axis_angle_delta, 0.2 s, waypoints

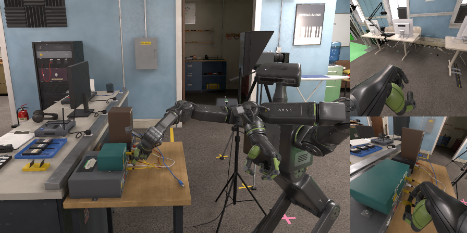R 625 -301 946, 41 -22 -89, -48 -88 0, 1, tips 18 35 106, 19 56 108, 7 45 62, -10 43 56, -22 42 51. L 492 331 1106, 51 12 -85, 24 -97 1, 12, tips 17 -27 106, 18 -66 108, 6 -43 74, -10 -40 66, -21 -39 59. Base. Camera 1103 895 1516, -49 -83 -26, -86 51 -1

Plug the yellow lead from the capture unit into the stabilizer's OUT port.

right position: 0.3 -0.4 0.1; rotation: 0.54 0.74 -0.40 1.3; gripper: 0.0; thumb: 0.1 1.3 -0.7; index: 0.3 -1.3 -0.8; middle: 0.0 0.0 0.0; ring: 0.0 0.0 0.0; little: 0.0 0.0 0.0
left position: 0.0 0.0 0.0; rotation: 0.95 0.32 0.04 0.1; gripper: 1.2; thumb: 0.0 0.0 0.0; index: 0.0 0.0 0.0; middle: 0.0 0.0 0.0; ring: 0.0 0.0 -0.1; little: 0.0 0.0 0.0
base: 0.0 0.0 0.0
